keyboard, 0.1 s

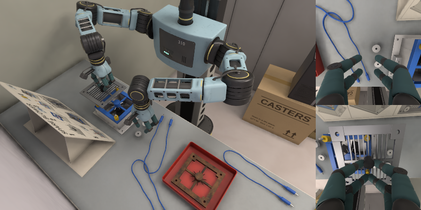R -255 661 648, -1 100 1, -78 -1 63, 17, tips 19 -15 130, 19 18 131, -19 5 130, -19 -5 130. L -78 720 470, 0 100 0, -78 0 63, 27, tips 18 22 131, 19 -22 131, -19 -21 131, -19 21 131. Base. Camera 806, -3 78 62, 100 3 0

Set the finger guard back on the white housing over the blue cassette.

R> d11 f2 s7 x15
